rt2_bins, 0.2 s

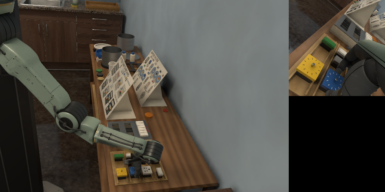R 418 433 39, -2 1 -100, -93 37 2, 24, tips 20 25 149, 20 84 150, 8 52 87, -13 48 77. Base. Camera 1085 -116 927, -67 55 -49, 58 81 12

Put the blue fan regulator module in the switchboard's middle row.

0 128 128 135 128 128 128 235 128 130 128 128 126 128 128 128 126 128 128 127 128 128 128
